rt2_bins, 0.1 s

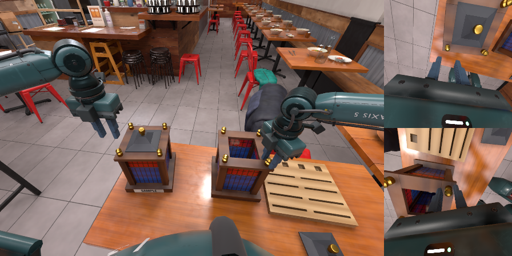R 451 -172 230, 0 -1 -100, -90 -44 0, 27. L 398 307 318, 0 0 -100, 7 -100 0, 32. Base. Camera 112 14 634, 74 13 -66, 17 -99 0

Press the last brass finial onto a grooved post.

0 128 128 128 128 128 128 177 128 128 128 128 128 128 181 128 128 128
